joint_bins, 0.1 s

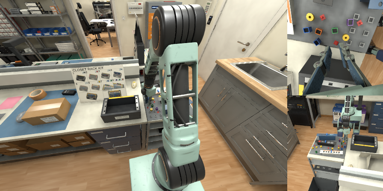R joints -1 27 -3 115 2 37 -116, 468 -14 80, 1 0 -100, -92 -38 -1, 24. Torso joints 398. Base. Camera -2 119 675, 68 -14 -72, -21 -98 0

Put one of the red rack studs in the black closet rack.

128 128 128 128 128 128 128 44 128 128 128 128
